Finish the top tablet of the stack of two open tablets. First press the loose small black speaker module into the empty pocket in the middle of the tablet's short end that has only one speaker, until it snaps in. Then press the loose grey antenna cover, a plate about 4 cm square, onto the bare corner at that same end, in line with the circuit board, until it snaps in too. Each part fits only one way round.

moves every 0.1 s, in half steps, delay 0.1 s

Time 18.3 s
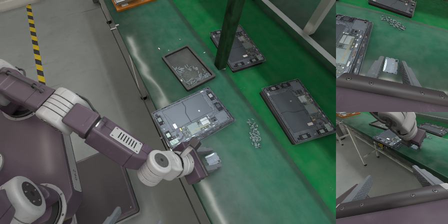C561 R472652261533555577594481472110e432557231 L529670305566570529540500408046e431603314

L499498502500500500497
hold
L497498501500500500497
hold
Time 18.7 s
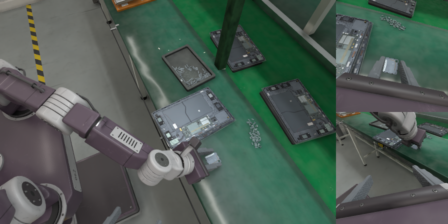C561 R472652261533555577594481472110e432557231 L529670305566570529540500408040e431603314

L497498501500500500497
hold
hold
L499494502
L501480512
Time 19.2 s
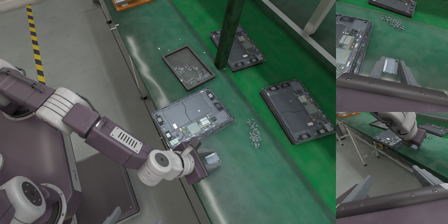C561 R472652261533555577594481472110e432557231 L529670305566570529540500408037e431603314

L506464525498498499500
L512458553
L521460579496496498500
L525472599496494498500
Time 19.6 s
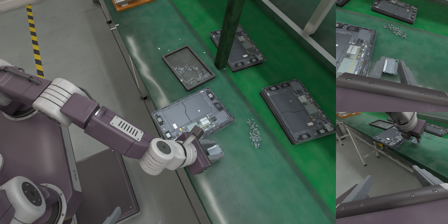C561 R472652261533555577594481472110e432557231 L532663312566570529541499409037e431598318

L527486604496494498500
L526498602496496498500
L525502595496496498500
L519506574496496498500
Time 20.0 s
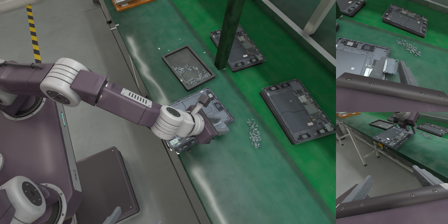C561 R472652261533555577594481472110e432558230 L537661331565570529544496410037e434594328

L515508552498496499500
L507508530
L502508519
hold
